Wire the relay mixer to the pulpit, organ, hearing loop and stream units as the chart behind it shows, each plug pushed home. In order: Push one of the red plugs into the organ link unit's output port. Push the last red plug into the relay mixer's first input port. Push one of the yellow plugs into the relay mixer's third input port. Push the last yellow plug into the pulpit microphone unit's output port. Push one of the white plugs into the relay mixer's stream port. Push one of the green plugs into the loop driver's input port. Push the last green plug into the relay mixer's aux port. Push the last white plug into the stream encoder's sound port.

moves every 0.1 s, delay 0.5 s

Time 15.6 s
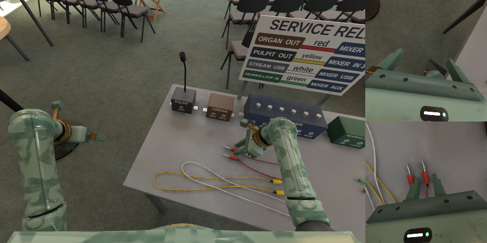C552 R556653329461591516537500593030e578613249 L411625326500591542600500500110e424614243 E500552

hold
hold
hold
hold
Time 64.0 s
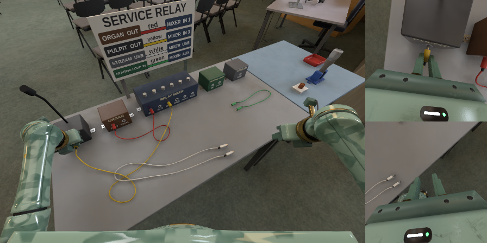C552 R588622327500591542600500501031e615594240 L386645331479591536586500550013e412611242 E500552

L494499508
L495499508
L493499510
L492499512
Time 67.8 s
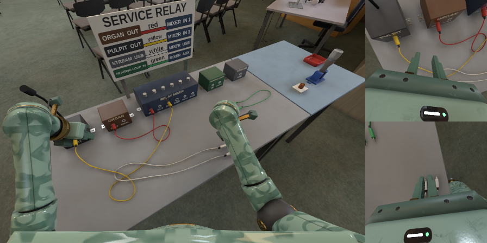C552 R548640334539590516539499408009e555611261 L412622326501592539600499500030e417612245 E500552

hold
hold
hold
hold
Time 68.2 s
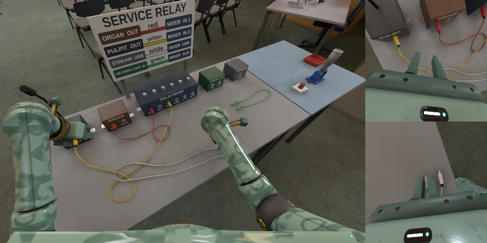C552 R547647334540590515536500407009e557611262 L412622326501592539600498500030e417612245 E500552

R499500500
R497501499500501500500
R496502498
R495503497500501500500
R497504498
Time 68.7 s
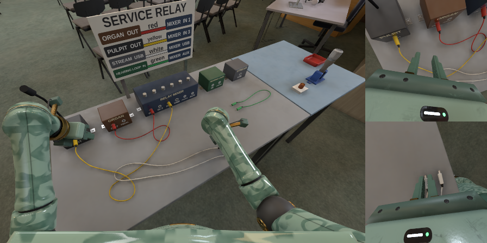C552 R547647334540591515536500407009e558611262 L412622326501592539600498500030e417612245 E500552

R499505499
R500505500
R500505500
R500500500
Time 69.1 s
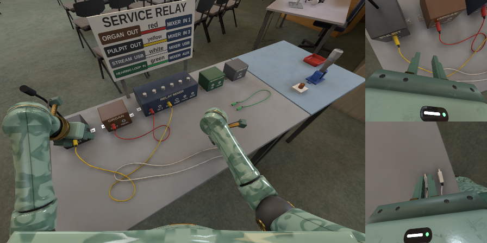C552 R546648333540591515535500406009e556611262 L412622326501592539600498500030e417612245 E500552

hold
hold
hold
hold
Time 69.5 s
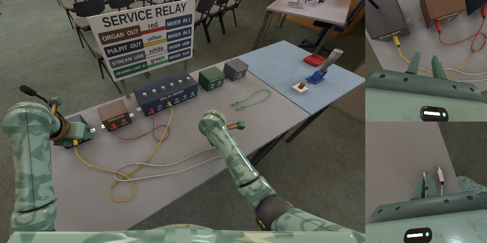C552 R545650334540590515534500406009e557611262 L412622327502592539600498500030e417612245 E500552

hold
R499500503
R498501507
R497502508
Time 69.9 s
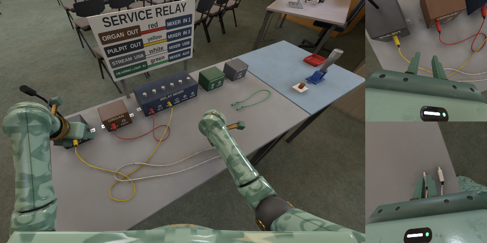C552 R545650333540591515534500406009e557611262 L412622326502592539600498500030e417612245 E500552

R498503508
R498504507
R498504505
R499503503
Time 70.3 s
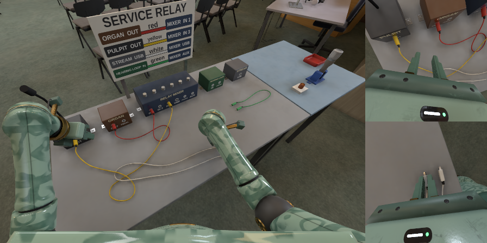C552 R545650335540591515534500406009e556610263 L412622326501592539600498500030e417612245 E500552

R499500500500500500524
R496494493
R494489487
R495491489
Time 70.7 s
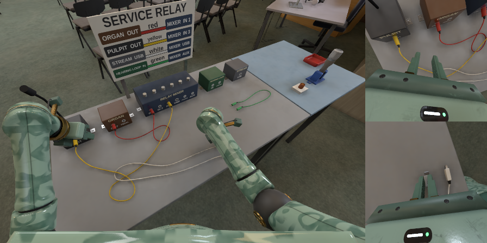C552 R543652338540591514534500406009e556609266 L412622326501592539600498500030e417612245 E500552

hold
hold
hold
hold
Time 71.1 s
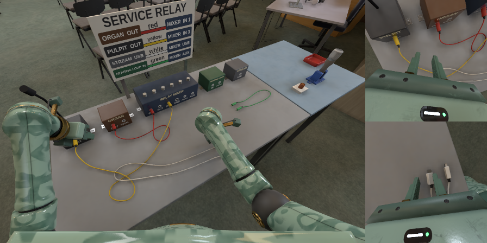C552 R542649335540591514534500406033e554610264 L412622326501592539600498500030e417612245 E500552

hold
R500490500500500500477
R501482500e495499500
R504480499500499500500
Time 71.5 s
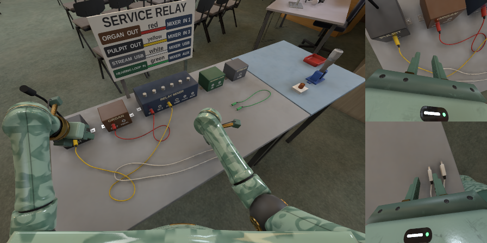C552 R541649334540591514534500406033e553610263 L412622326501592539600498500030e417612245 E500552

R507485498
R509500497500499500500
R509514498
R507516499
R505511499
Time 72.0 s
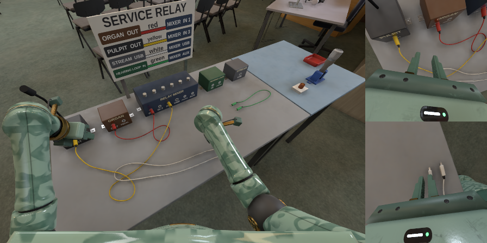C552 R542644334540591515535500406010e552610263 L412622326502592539600498500030e417612245 E500552

R502505499500499500500
hold
hold
hold
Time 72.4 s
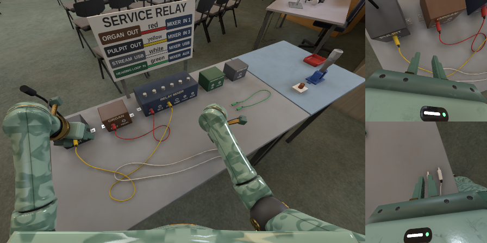C552 R546646334540591515536500407010e555611261 L412622326501592539600498500030e417612245 E500552

hold
R499500499500501500500
R499502497500502500500
R499503496500502500500
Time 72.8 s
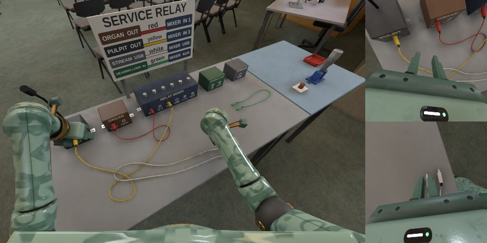C552 R546647333540591515537500407010e557611261 L412622326502592539600498500030e417612245 E500552

R499504497500502500500
R499505498
R500505499
R501505499e507500501
R500505499
R500500500
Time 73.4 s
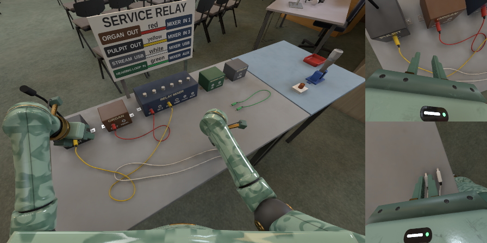C552 R546648332540591514534500406010e556611260 L412622326502592539600498500030e417612245 E500552

hold
hold
hold
hold
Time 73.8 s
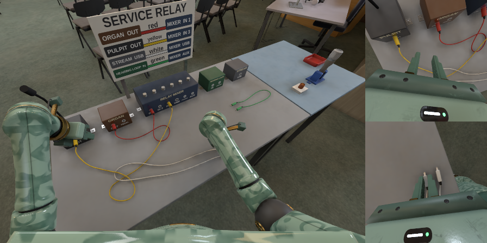C552 R546650332540590514534500406010e557611261 L412622327502592539600498500030e417612245 E500552

hold
R499500503
R498501507
R497502509
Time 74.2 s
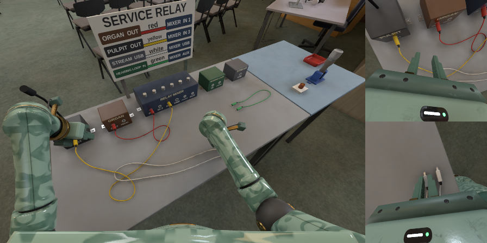C552 R546650332540591514534500406010e557611261 L412622326502592539600498500030e417612245 E500552

R497503508
R498503507
R499504505
R499503503
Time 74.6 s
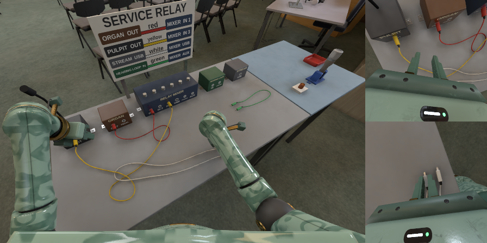C552 R545650333540591514534500406010e557611262 L412622326501592539600498500030e417612245 E500552

R499500501500500500523
R496494493
R493489486
R495491489
